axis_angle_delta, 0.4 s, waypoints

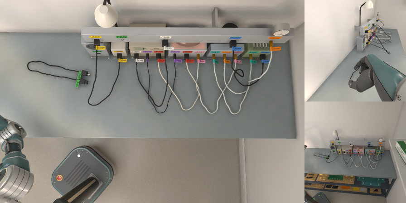R 567 -386 1093, 48 -40 -78, -64 -77 0, 23, tips 15 20 124, 15 73 125, 6 44 74, -10 41 66, -21 39 60. Base. Camera -196 -616 2125, 8 -11 -99, -76 -65 0

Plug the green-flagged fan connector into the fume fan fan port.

position: -6.1 -4.0 -4.7; rotation: 0.09 0.07 -0.99 25.8; gripper: 2.4; thumb: 0.0 0.0 0.0; index: 0.0 0.0 0.0; middle: 0.0 0.0 0.0; ring: 0.0 0.0 -0.1; little: 0.0 0.0 0.0
base: 0.0 0.0 0.0
